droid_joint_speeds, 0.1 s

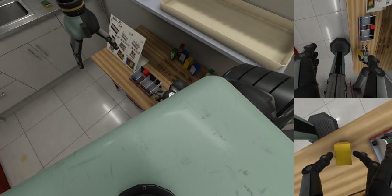R joints -25 -2 3 125 67 -107 -60, 279 -256 104, 8 28 -96, 99 -17 3, 51, tips 0 -35 145, 23 102 129, 0 33 147, -23 102 129. L joints 130 3 -110 92 -71 40 -91, 484 -39 503, 0 0 -100, 0 -100 0, 126, tips 0 76 145, 23 -74 147, 0 -74 147, -23 -74 147. Torso joints 916. Base. Head -31 66. Camera 104 -32 819, 35 -21 -91, -52 -86 0

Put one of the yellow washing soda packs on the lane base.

[0.00, 0.00, 0.00, 0.00, 0.00, 0.00, 0.00, 0.67, 0.000, 0.013, 0.000, 0.000, 0.000, 0.000, 0.000, -0.015, 0.001, 0.000, 0.000, 0.000, 0.00, 0.00, 0.00, 0.00, 0.00, 0.00, 0.00, 0.00, 0.000, 0.000, 0.000, 0.000, 0.000, 0.000, 0.000, 0.000, 0.000, 0.000, 0.000, 0.000, 0.000, 0.000, 0.000, 0.00, 0.00, 0.00]
